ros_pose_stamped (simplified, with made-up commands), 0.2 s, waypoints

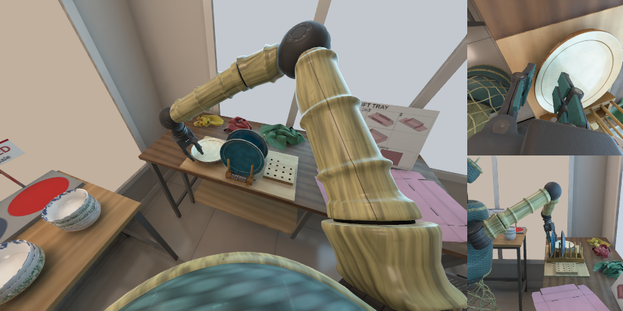R 740 65 82, 14 -24 -96, 46 -84 28, 43. Base. Head -11 43. Camera 131 -16 610, 72 -14 -68, -19 -98 0
pose: {position: {x: 0.7399, y: 0.0655, z: 0.0825}, orientation: {x: 0.959, y: 0.247, z: 0.037, w: 0.136}}
gripper: {position: 0.0428}
base: {forward: 0.0000, left: 0.0000, turn_left: 0.000}
head: {pan: -0.190, tilt: 0.751}

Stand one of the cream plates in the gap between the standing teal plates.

pose: {position: {x: 0.7403, y: 0.0664, z: 0.0612}, orientation: {x: 0.959, y: 0.247, z: 0.037, w: 0.136}}
base: {forward: -0.0001, left: 0.0000, turn_left: 0.000}
